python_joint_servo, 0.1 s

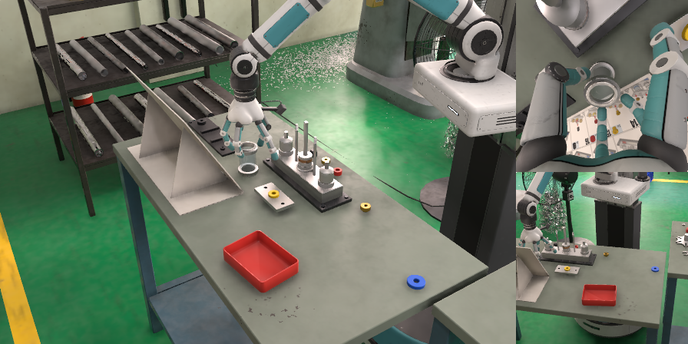R joints 6 48 84 0 48 -24, 675 -61 86, 0 0 -100, 95 31 0, 67, tips 0 -41 147, 97 -32 141, 25 33 147, -24 34 147, -100 -33 140. Torso joints 752. Base. Camera 906 1274 857, -16 -83 -54, -98 21 -3
arm.servo_j([0.101, 0.830, 1.466, 0.003, 0.844, -0.421])
arm.gripper.move(0.067)
arm.move_thumb(0.000, -0.041, 0.147)
arm.move_index(0.097, -0.032, 0.141)
arm.move_middle(0.025, 0.033, 0.147)
arm.move_ring(-0.024, 0.034, 0.147)
arm.move_little(-0.100, -0.033, 0.140)
torso.move(0.752)
base.move(0.000, 0.000, 0.000)

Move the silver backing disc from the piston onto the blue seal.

arm.servo_j([0.107, 0.764, 1.483, 0.024, 0.887, -0.426])
arm.gripper.move(0.071)
arm.move_thumb(0.000, -0.043, 0.147)
arm.move_index(0.108, -0.035, 0.133)
arm.move_middle(0.025, 0.035, 0.146)
arm.move_ring(-0.025, 0.035, 0.147)
arm.move_little(-0.110, -0.036, 0.131)
